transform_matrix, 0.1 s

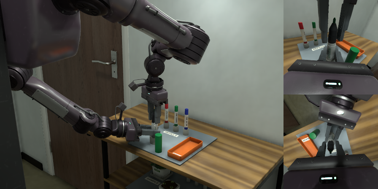R 481 -146 110, 0 0 -100, 45 89 0, 31. L 486 -150 57, 67 -72 -17, -73 -68 0, 23. Base. Camera -541 -726 639, 80 50 -34, 52 -85 -1
right matrix: -0.893 0.450 0.001 0.481 0.449 0.893 -0.002 -0.146 -0.002 -0.001 -1.000 0.110; gripper: 0.031
left matrix: 0.116 -0.732 0.672 0.486 -0.131 -0.681 -0.720 -0.150 0.985 -0.005 -0.175 0.057; gripper: 0.023
base: 0.000 0.000 0.000

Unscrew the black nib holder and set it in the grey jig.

right matrix: -0.886 0.463 -0.001 0.482 0.463 0.886 0.000 -0.146 0.001 0.000 -1.000 0.110
left matrix: 0.116 -0.732 0.671 0.486 -0.131 -0.681 -0.720 -0.150 0.984 -0.004 -0.175 0.057; gripper: 0.000
